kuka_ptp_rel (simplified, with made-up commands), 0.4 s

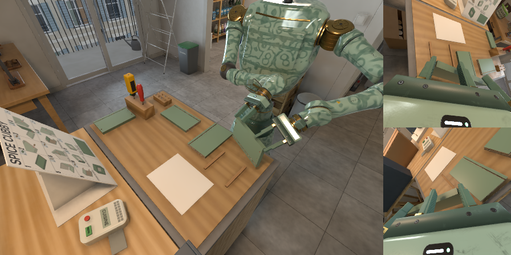R joints 49 -13 -71 82 29 -132 -25, 504 78 176, 79 -25 -56, -51 -77 -37, 52. L joints 72 58 -85 98 82 -26 -149, 585 218 177, 61 -54 -58, -42 -84 34, 51. Torso joints 365. Base. Camera 1124 320 704, -56 -47 -68, -65 76 -1

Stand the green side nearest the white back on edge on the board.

R: PTP_REL {A1 -1.34, A2 -0.28, A3 -2.72, A4 -3.36, A5 -2.22, A6 3.07, A7 2.18}
R: GRIP(50.4)
L: PTP_REL {A1 -3.32, A2 -0.57, A3 -0.46, A4 -2.00, A5 0.67, A6 4.02, A7 -5.31}
L: GRIP(49.9)
